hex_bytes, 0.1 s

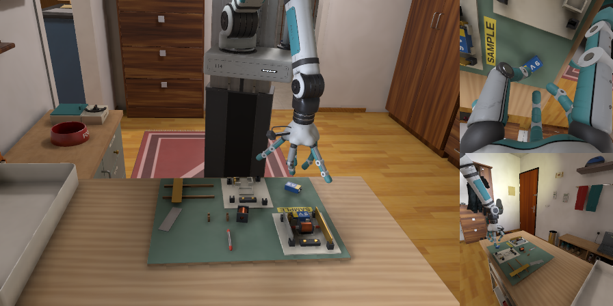R 222 531 952, 0 100 1, 54 -1 84, 39, tips 0 -28 147, 109 -35 132, 16 22 147, -16 22 147, -111 -36 131. Base. Camera 618, 2 46 89, 100 -4 0

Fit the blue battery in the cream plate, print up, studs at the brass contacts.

7FD7FF80880D8027E9BF7800800800800800800800800800800800800800800800800800800
